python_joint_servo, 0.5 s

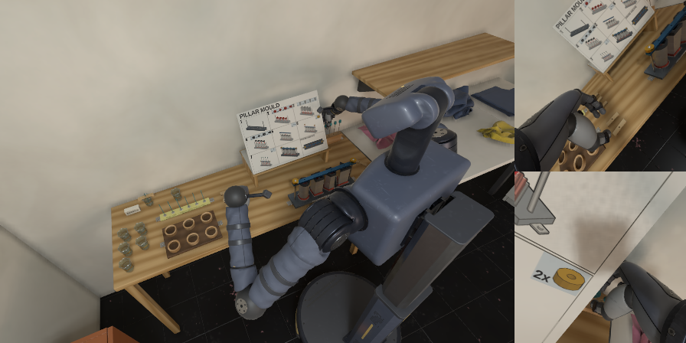R joints 66 50 -78 70 49 -53 52, 675 -401 145, 0 0 -100, 94 -34 0, 24, tips 15 27 124, 23 66 126, 6 66 125, -10 40 66, -22 39 60. L joints 4 42 3 130 54 -86 -1, 430 268 217, 0 0 -100, -87 50 0, 31, tips 16 -24 124, 24 -70 125, 7 -70 125, -10 -40 66, -22 -39 59. Torso joints 792. Base. Camera -176 536 1097, 60 -34 -72, -56 -83 -8
right.servo_j([1.153, 0.869, -1.356, 1.225, 0.850, -0.922, 0.912])
right.gripper.move(0.024)
right.move_thumb(0.015, 0.027, 0.124)
right.move_index(0.023, 0.066, 0.126)
right.move_middle(0.006, 0.066, 0.125)
right.move_ring(-0.010, 0.040, 0.066)
right.move_little(-0.022, 0.039, 0.060)
left.servo_j([0.070, 0.739, 0.047, 2.267, 0.938, -1.507, -0.015])
left.gripper.move(0.031)
left.move_thumb(0.016, -0.024, 0.124)
left.move_index(0.024, -0.070, 0.125)
left.move_middle(0.007, -0.070, 0.125)
left.move_ring(-0.010, -0.040, 0.066)
left.move_little(-0.022, -0.039, 0.059)
torso.move(0.792)
base.move(0.000, 0.000, 0.000)

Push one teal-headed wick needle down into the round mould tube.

right.servo_j([1.148, 0.866, -1.356, 1.219, 0.847, -0.914, 0.914])
right.gripper.move(0.018)
right.move_thumb(0.015, 0.032, 0.124)
right.move_index(0.023, 0.060, 0.126)
right.move_middle(0.006, 0.061, 0.125)
right.move_little(-0.021, 0.039, 0.060)
left.move_index(0.024, -0.069, 0.125)
left.move_ring(-0.010, -0.040, 0.065)
left.move_little(-0.021, -0.039, 0.059)
